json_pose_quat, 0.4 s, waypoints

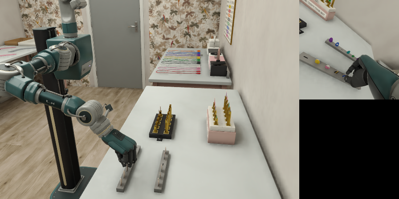R 475 -542 45, 4 -1 -100, 99 -10 4, 0, tips 15 37 125, 16 56 126, 6 44 74, -10 40 66, -21 39 60. Base. Camera 685 -1215 579, -17 91 -39, 98 17 -2
{"arm": {"position": [0.475, -0.542, 0.045], "rotation": [0.016, 0.740, 0.672, 0.010], "gripper": 0.000, "thumb": [0.015, 0.037, 0.125], "index": [0.016, 0.056, 0.126], "middle": [0.006, 0.044, 0.074], "ring": [-0.010, 0.040, 0.066], "little": [-0.021, 0.039, 0.060]}, "base": [0.000, 0.000, 0.000]}

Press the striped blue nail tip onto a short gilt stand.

{"arm": {"position": [0.474, -0.541, 0.037], "rotation": [0.015, 0.740, 0.672, 0.008], "thumb": [0.015, 0.042, 0.123], "index": [0.017, 0.049, 0.124], "middle": [0.006, 0.043, 0.073], "ring": [-0.010, 0.040, 0.065], "little": [-0.022, 0.039, 0.059]}}
